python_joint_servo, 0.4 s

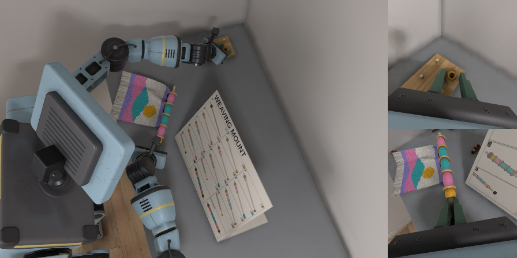R joints 109 6 -86 111 -132 63 43, 424 180 49, 30 64 -71, 91 -42 1, 10. L joints 122 48 -103 53 -128 43 62, 765 574 39, 65 44 -62, 54 -84 -2, 33. Torso joints 307. Base. Camera 407 -418 1440, 11 42 -90, 98 -18 3
right.servo_j([1.909, 0.105, -1.492, 1.938, -2.301, 1.101, 0.755])
right.gripper.move(0.010)
left.servo_j([2.129, 0.832, -1.799, 0.928, -2.235, 0.752, 1.078])
left.gripper.move(0.033)
torso.move(0.307)
base.move(0.000, 0.000, 0.000)

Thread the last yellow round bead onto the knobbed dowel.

right.servo_j([1.908, 0.106, -1.492, 1.939, -2.304, 1.100, 0.756])
right.gripper.move(0.000)
left.servo_j([2.112, 0.815, -1.796, 0.888, -2.228, 0.730, 1.067])
